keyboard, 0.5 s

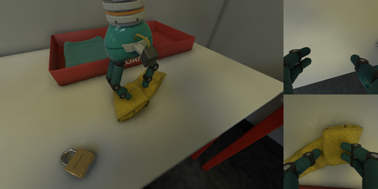R -15 193 220, 6 100 4, -86 7 -51, 38, tips 0 -28 146, 12 27 147, -12 27 147. L -371 59 20, -2 98 18, 99 -1 15, 78, tips 0 48 146, 12 -47 147, -12 -47 147. Base. Head -40 45. Camera 1046, 0 71 71, 100 0 0

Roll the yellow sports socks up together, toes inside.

R> a21 r5 s13 i1 l2 z7 thumb 0 -4 0 index 0 3 0 middle 0 3 0
